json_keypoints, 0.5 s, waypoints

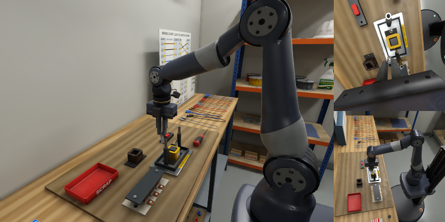R 475 -80 162, 1 0 -100, -100 4 -1, 12. Base. Camera 194 477 489, 39 -85 -36, -91 -42 -1
{"arm": {"points": [474.3, -80.0, 281.9, 491.4, -80.2, 162.0, 459.0, -78.9, 161.8]}, "base": [0.0, 0.0, 0.000]}

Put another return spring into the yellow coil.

{"arm": {"points": [446.0, -79.2, 272.6, 460.6, -79.8, 152.6, 431.9, -78.6, 152.6]}}
